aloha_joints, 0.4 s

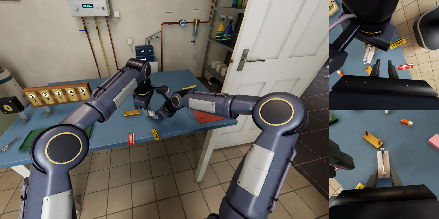R joints 22 27 34 94 -29 30 -23, 603 -171 845, 58 33 -75, 61 -78 14, 35. L joints -32 56 22 39 -35 90 -78, 558 -112 918, 17 -10 -98, -82 53 -20, 20. Torso joints 299. Camera 55 -28 1326, 74 -25 -62, -32 -95 0
[-0.555, 0.978, 0.383, 0.686, -0.610, 1.564, -1.369, 0.19, 0.392, 0.467, 0.591, 1.636, -0.501, 0.522, -0.408, 0.32, 0.299]

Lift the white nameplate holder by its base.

[-0.559, 0.987, 0.384, 0.687, -0.609, 1.546, -1.361, 0.19, 0.625, 0.445, 0.846, 1.721, -0.393, 0.590, -0.773, 0.00, 0.300]
